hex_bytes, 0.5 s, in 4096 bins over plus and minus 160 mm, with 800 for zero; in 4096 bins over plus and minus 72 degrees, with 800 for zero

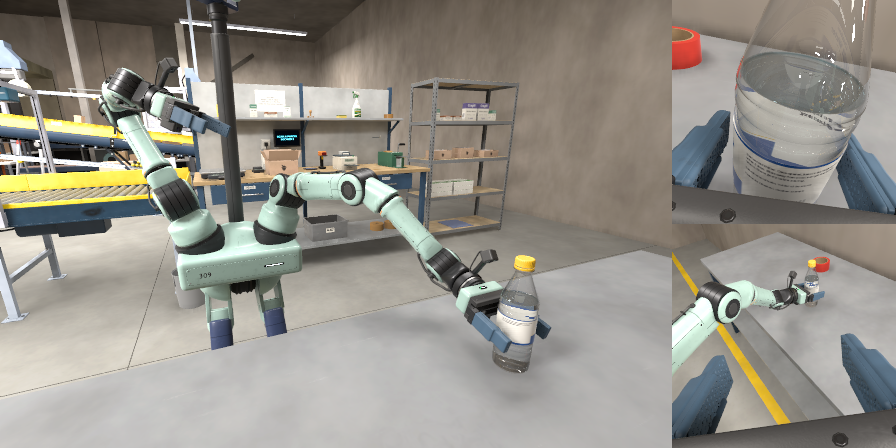R -278 -20 766, 89 42 -17, -15 -7 -99, 94. L 335 355 514, 37 24 -90, -92 0 -38, 89. Camera 1228, 0 26 96, 100 1 0

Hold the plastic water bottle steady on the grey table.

8008008008008008000007FF80981080B7FD7FC28D
